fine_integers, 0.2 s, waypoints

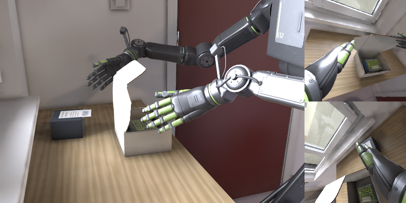R 663 -182 223, 3 98 -17, 91 -10 -40, 29, tips 55 104 74, 27 143 97, 4 153 102, -18 145 98, -40 122 85. L 470 106 174, 12 -80 -59, -97 -22 11, 29, tips 56 -104 74, 27 -144 97, 4 -153 102, -18 -145 98, -40 -123 85. Base. Camera 614 893 458, -9 -95 -31, -100 9 -1
66311,-18184,22274,-15462,-9714,-8480,2944,5522,10386,7449,2689,14340,9701,446,15318,10223,-1803,14500,9756,-3985,12246,8496,46953,10608,17443,18733,-14084,8455,2932,5559,-10405,7435,2673,-14359,9695,416,-15315,10221,-1785,-14474,9756,-4009,-12255,8505,0,0,0

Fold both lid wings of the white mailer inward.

66290,-18187,22256,-15454,-9712,-8484,2957,5560,10351,7473,2717,14350,9654,403,15298,10288,-1724,14488,9748,-3978,12292,8491,50112,10649,18051,18550,-12049,9215,2935,5669,-10396,7442,2717,-14382,9674,411,-15341,10245,-1776,-14457,9695,-3981,-12191,8590,0,-1,2
